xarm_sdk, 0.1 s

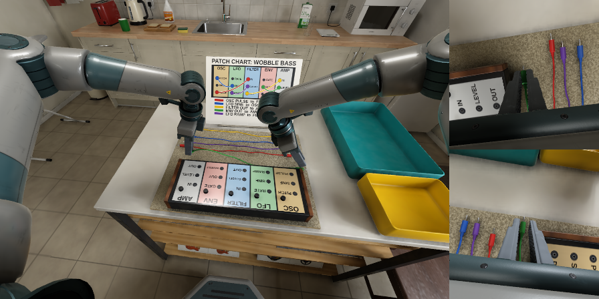R 563 -228 65, -1 -57 -82, -100 2 0, 18. L 571 185 70, 0 18 -98, 100 -2 0, 11. Base. Head 6 47. Camera 136 8 564, 67 7 -74, 10 -100 0
right.set_servo_cartesian([563.0, -228.3, 64.9, 179.8, -35.1, -91.0])
right.set_gripper_position(120)
left.set_servo_cartesian([570.8, 185.2, 70.1, 180.0, -10.2, 88.7])
left.set_gripper_position(71)
base.move(0.0, 0.0, 0.0)
head.move(5.5, 47.2)

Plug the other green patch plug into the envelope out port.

right.set_servo_cartesian([563.1, -226.1, 55.9, 179.7, -44.2, -91.0])
left.set_servo_cartesian([571.0, 186.8, 71.2, 180.0, -1.1, 88.7])
left.set_gripper_position(0)
base.move(0.0, 0.1, 0.0)
